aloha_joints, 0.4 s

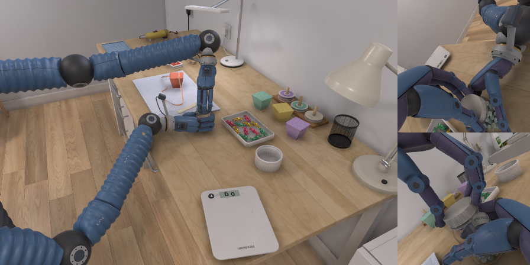R joints 51 -1 -44 76 -38 -59 145, 987 132 41, 84 50 -21, 51 -86 0, 41, tips 14 14 147, 22 74 140, 5 67 141, -11 78 137. L joints 88 7 -46 32 85 -106 -94, 968 106 99, 1 0 -100, 48 88 1, 49, tips 14 -12 144, 23 -75 142, 6 -77 142, -10 -70 137. Torso joints 230. Camera 556 -746 680, 34 73 -60, 91 -42 0
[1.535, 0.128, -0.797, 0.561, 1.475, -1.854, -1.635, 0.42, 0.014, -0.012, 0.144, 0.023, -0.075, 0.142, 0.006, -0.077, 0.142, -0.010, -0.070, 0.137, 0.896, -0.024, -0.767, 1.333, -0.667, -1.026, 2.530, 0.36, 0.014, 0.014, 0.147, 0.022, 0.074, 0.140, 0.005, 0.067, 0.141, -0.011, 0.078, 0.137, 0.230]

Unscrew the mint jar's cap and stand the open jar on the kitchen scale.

[1.416, 0.253, -0.770, 0.882, 1.447, -1.601, -1.107, 0.27, 0.020, -0.070, 0.137, 0.020, -0.042, 0.130, 0.006, -0.057, 0.136, -0.010, -0.062, 0.136, 0.897, -0.025, -0.767, 1.329, -0.667, -1.024, 2.531, 0.21, 0.016, 0.059, 0.142, 0.021, 0.051, 0.135, 0.005, 0.053, 0.137, -0.011, 0.069, 0.136, 0.230]
